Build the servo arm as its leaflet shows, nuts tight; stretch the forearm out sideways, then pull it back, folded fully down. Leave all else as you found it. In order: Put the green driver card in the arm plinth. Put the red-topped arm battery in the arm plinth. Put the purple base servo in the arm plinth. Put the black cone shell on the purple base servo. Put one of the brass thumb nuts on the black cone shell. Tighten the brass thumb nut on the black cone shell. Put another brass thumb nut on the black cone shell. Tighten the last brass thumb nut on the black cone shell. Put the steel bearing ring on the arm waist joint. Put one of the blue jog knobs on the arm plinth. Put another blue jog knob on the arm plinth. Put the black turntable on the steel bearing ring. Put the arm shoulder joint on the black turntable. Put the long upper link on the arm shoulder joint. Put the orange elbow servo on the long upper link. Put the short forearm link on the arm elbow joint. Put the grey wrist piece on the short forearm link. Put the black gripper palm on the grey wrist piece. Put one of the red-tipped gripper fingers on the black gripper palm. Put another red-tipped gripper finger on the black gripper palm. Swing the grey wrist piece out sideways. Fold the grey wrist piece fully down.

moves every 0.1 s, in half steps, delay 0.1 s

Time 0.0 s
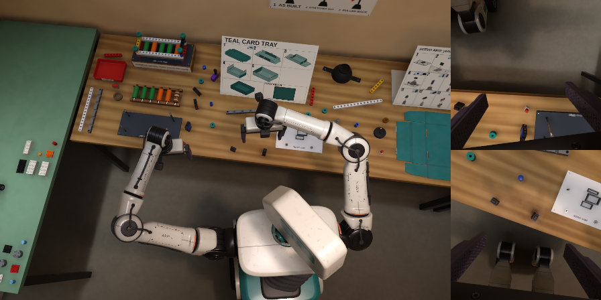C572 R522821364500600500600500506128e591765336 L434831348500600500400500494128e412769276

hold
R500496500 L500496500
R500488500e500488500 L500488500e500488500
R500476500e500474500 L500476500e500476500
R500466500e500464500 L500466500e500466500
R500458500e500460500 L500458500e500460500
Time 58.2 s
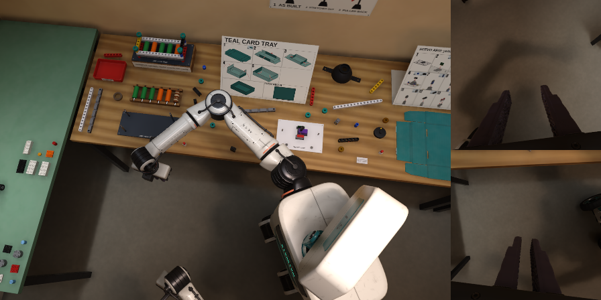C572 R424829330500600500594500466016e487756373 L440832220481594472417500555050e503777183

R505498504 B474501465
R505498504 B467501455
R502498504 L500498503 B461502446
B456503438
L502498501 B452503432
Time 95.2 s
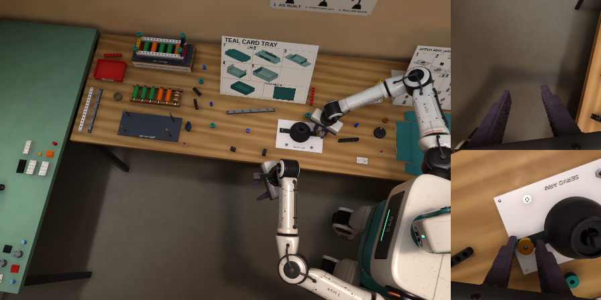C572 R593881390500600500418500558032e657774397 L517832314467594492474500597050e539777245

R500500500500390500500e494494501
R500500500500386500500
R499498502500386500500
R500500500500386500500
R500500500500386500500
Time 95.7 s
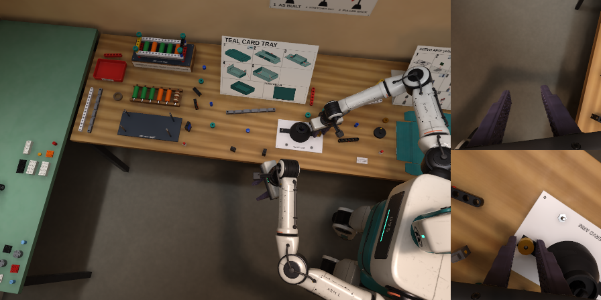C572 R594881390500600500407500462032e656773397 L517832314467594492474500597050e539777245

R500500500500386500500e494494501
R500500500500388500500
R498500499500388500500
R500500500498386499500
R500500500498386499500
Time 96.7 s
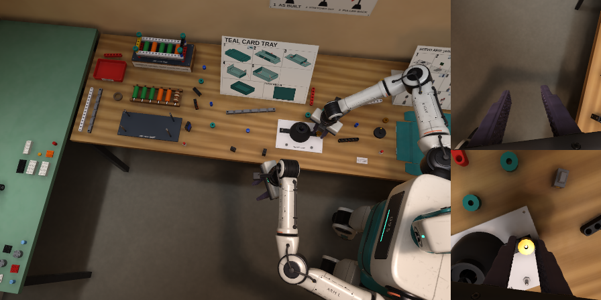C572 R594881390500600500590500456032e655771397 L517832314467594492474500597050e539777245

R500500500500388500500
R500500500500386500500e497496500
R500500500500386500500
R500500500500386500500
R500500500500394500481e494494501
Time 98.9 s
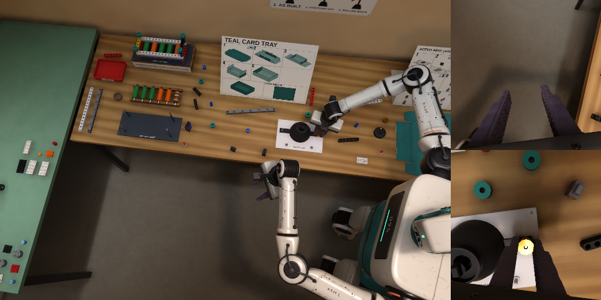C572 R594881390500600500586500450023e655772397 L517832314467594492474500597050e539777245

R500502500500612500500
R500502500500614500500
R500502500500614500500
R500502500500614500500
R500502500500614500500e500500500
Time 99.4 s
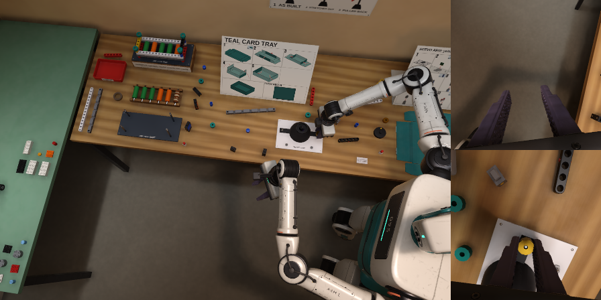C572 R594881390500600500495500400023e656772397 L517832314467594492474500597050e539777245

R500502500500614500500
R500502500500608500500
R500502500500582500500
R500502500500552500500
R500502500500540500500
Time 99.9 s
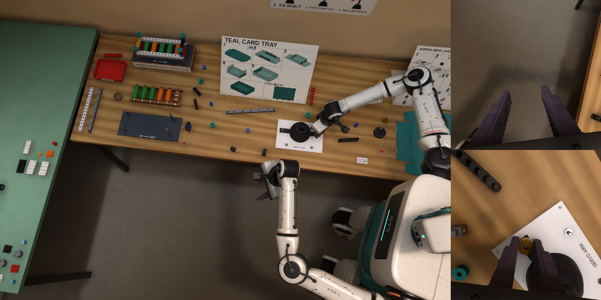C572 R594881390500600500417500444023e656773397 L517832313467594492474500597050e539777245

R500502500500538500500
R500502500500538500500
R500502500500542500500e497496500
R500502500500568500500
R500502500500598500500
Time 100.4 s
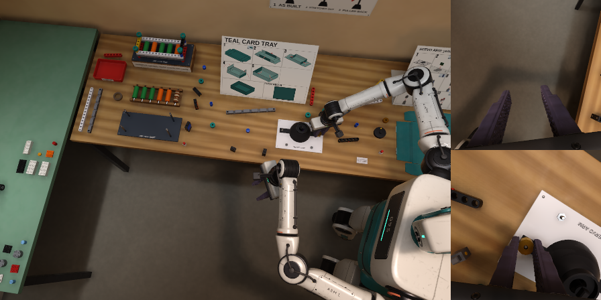C572 R594881390500600500402500482023e656773397 L517832314467594492474500597050e539777245

R500502500500612500500
R500502500500606500510
R500502500500564500509
R500502500500522500500
hold
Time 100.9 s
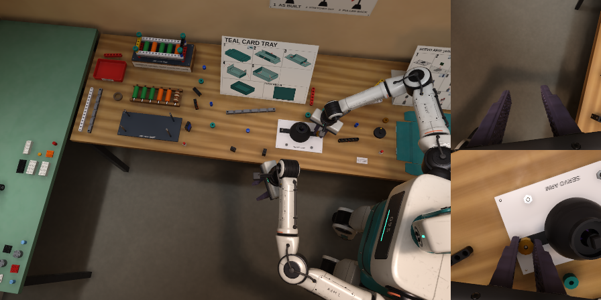C572 R594881390500600500419500559031e657774397 L517832313467594492474500597050e539777245

hold
hold
R500500500500496500500
R500500500500484500500
R500500500500470500500e494494501
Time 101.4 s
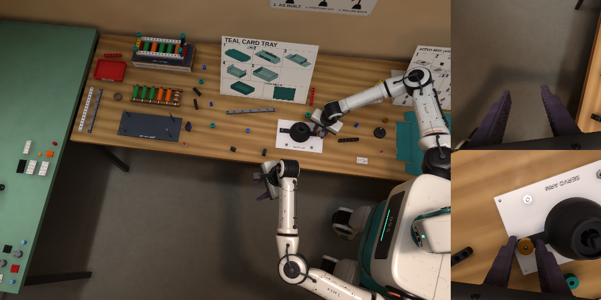C572 R593882390500600500418500557032e657774397 L517832314467594492474500597050e539777245

R500500500500462500500
R499498502500462500500
R500500500500462500500
R500500500500458500500
R500500500500430500500
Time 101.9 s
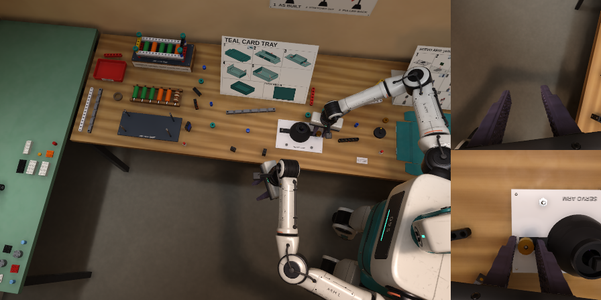C572 R594882390500600500403500524032e656774397 L517832314467594492474500597050e539777245

R500500500500402500500
R500500500500390500500
R500500500500388500500e494494501
R500500500500386500500
R498500499500386500500
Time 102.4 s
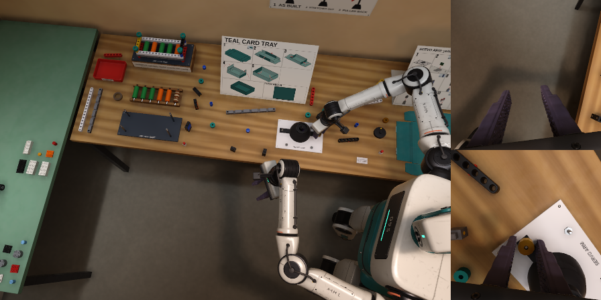C572 R594882390500600500425500434032e656773397 L517832314467594491474500597050e539777245

R500500500500386500500
R500500500500386500500
R500500500500388500500e499490502
R500500500498388499500
R500498500498386499500
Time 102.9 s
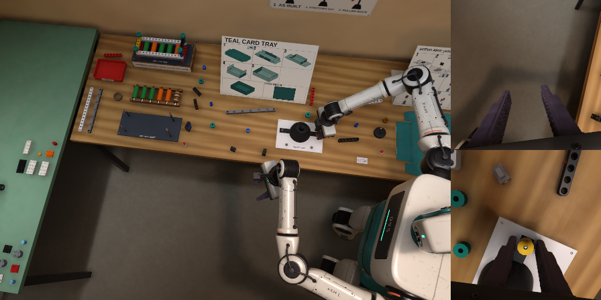C572 R593881390500600500534500406032e655772397 L517832314467594491474500597050e539777245

R500500500500386500500
R500500500500388500500
R500500500500388500500
R500500500500386500500e494492501
R502500501498392499500
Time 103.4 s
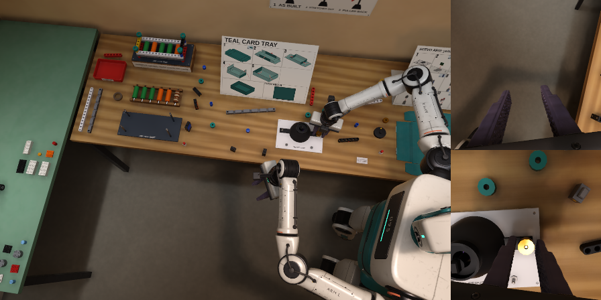C572 R594881390500600500597500476032e655772397 L517832314467594492474500597050e539777245

R500500500498420499500
R500502500500448500500
R500500500500460500500
R500500500500462500500
R500500500500464500500
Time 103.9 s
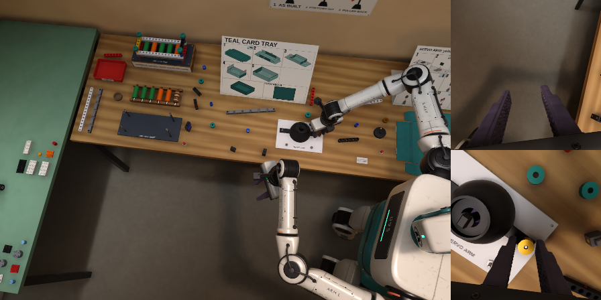C572 R593881390500600500592500538032e655771397 L517832314467594492474500597050e539777245

R500500500500466500481
R500500500500478500500
hold
hold
R500500500
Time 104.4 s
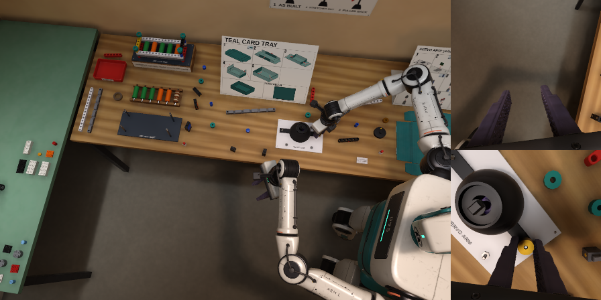C572 R594882390500600500582500557025e655771397 L517832314467594492474500597050e539777245

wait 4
R500500500500548500500
R500500500500598500500e500500500
R500500500500612500500
R500500500500612500500
R500500500500614500500
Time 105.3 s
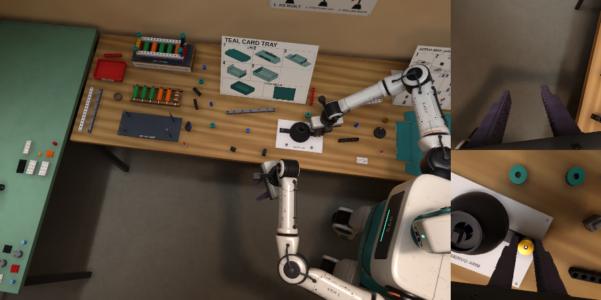C572 R594882390500600500600500491025e655771397 L517832314467594492474500597050e539777245

R500500500500614500500e500500500
R500500500500614500500
R500500500500614500500
R500500500500614500500
R500500500500614500500
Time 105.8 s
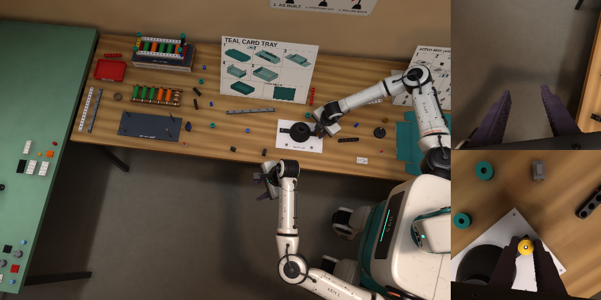C572 R594882390500600500547500412025e656772397 L517832314467594492474500597050e539777245

R500500500500614500500e497498500
R500500500500614500500
R500500500500614500500
R500500500500610500500
R500500500500464500500
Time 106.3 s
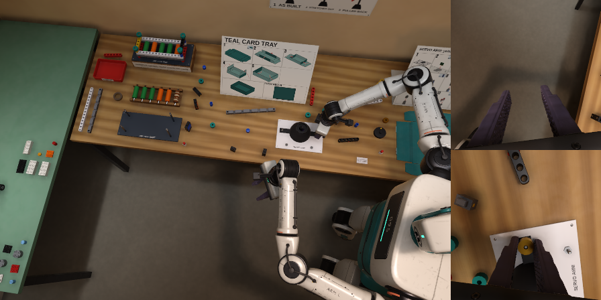C572 R593882390500600500435500424025e656773397 L517832314467594492474500597050e539777245

hold
hold
R500500500500494500500
hold
R500500500500510500500
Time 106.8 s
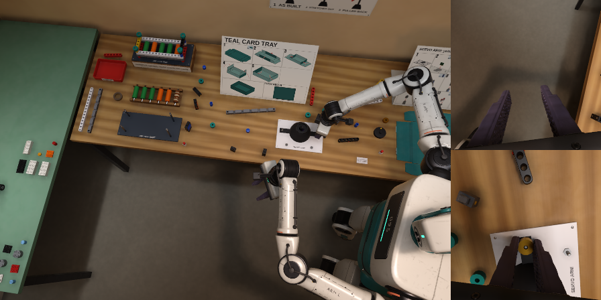C572 R593882390500600500458500409023e656773397 L517832314467594492474500597050e539777245

R500500500500530500500
R500500500500546500500
R500500500500552500500
R500500500500552500500e497498500
R500500500500552500500
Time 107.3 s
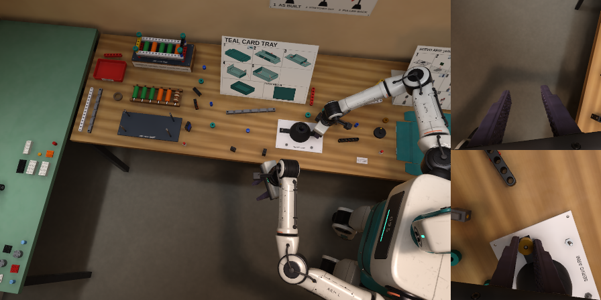C572 R594882390500600500433500426023e656773397 L517832314467594492474500597050e539777245

R500500500500546500500
R500500500500526500500
R500500500500510500500
hold
hold
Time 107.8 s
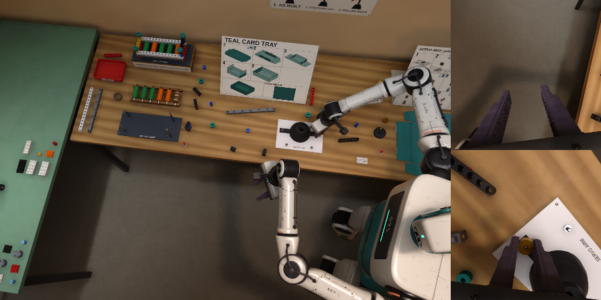C572 R594882390500600500415500448023e656773397 L517832314467594492474500597050e539777245

R500500500500502500500
R500500500500500500512
hold
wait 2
R500498500500500500506
R500486500
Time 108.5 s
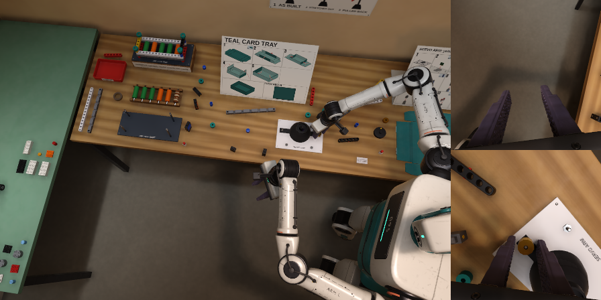C572 R594882390500600500414500448035e656773397 L517832314467594492474500597050e539777245

R500470500
R506450502500504500500
R518438503500508500500
R546452508500516500500
R573474515500526500500
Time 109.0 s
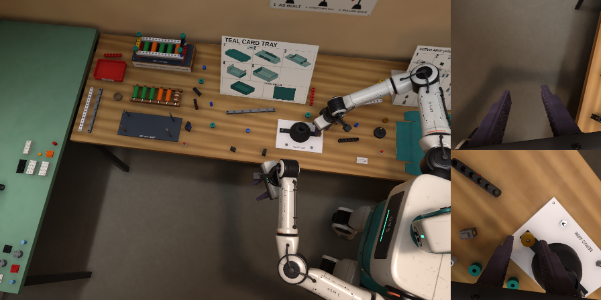C572 R595871390500600500413500451041e662770397 L517832314467594492474500597050e539777245

R598494521500534500500
R614508523498540499500
R618512524498542499500
R618512524500542500500
R618512524500542500500e586478453
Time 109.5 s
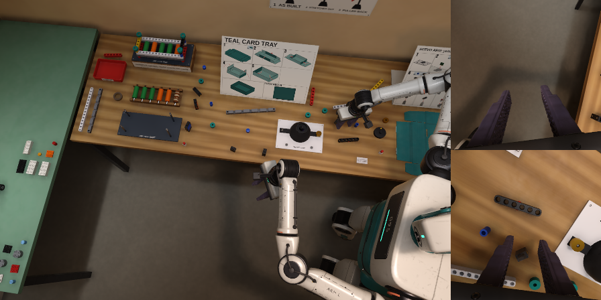C572 R622869395499600500402499482041e687764390 L517832314467594492474500597050e539777245

R617512523498542499500e575482451
R616512524498544499500e565480451
R617512525501542498500e559478449
R613512525501540498500e550484452
R604510521498538499500
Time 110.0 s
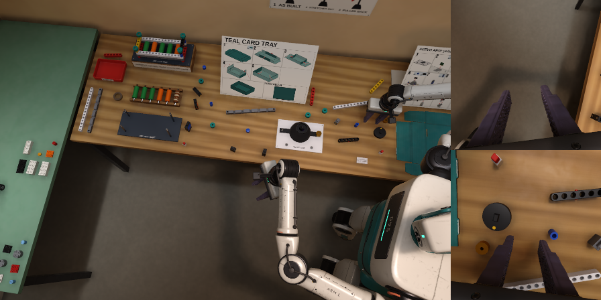C572 R655873402499600500403499523041e708757376 L517832314467594492474500597050e539777245

R577508516500528500500
R552506510501518498500
R525502506
hold
R500500500500500500500
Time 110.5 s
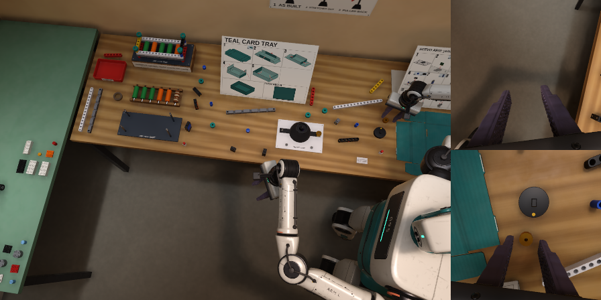C572 R674875405500600500411500545041e714755369 L517832314467594492474500597050e539777245

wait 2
R499510502
R499522502
R499534502
R497538500
R499528502
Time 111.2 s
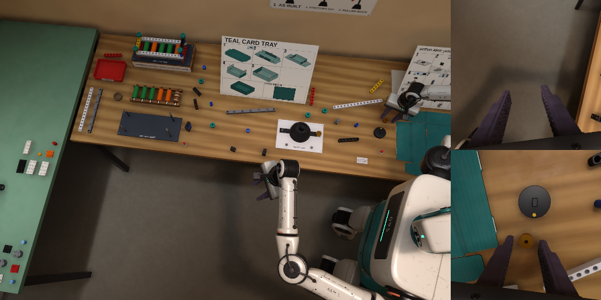C572 R674879405500600500411500545041e712756371 L517832314467594492474500597050e539777245

R500516500500500500472
hold
R500502500
hold
hold
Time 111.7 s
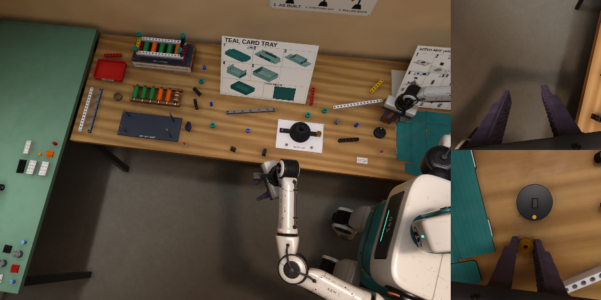C572 R674884406500600500411500545023e710758374 L517832314467594492474500597050e539777245

hold
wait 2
R500486500e510500490
R500468500500498500500e520492480
R493446500500494500500e520484475
R482432497500484500500e518480476
